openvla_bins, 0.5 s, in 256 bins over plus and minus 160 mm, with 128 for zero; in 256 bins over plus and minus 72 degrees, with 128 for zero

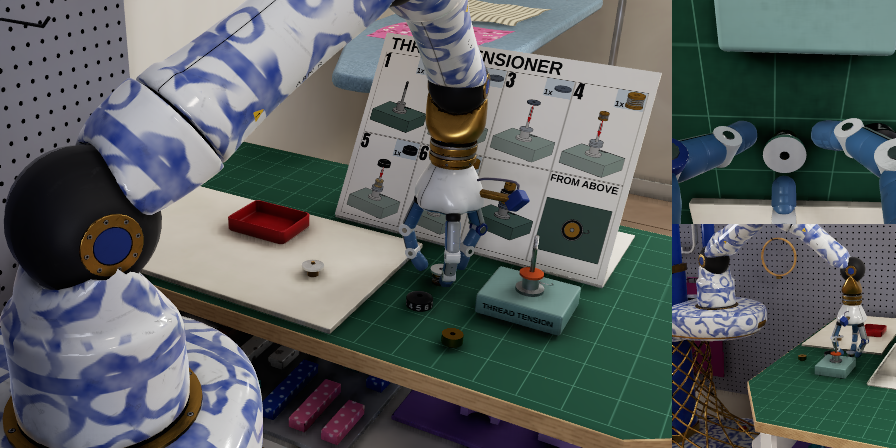R 144 55 1129, -2 90 43, -85 21 -49, 43, tips 0 -29 147, 26 15 147, -26 15 147. Base. Camera 551, 2 -91 -42

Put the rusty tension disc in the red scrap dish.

134 89 106 128 128 128 79 128 128 128 128 128 128 128 128 128 128 128 128
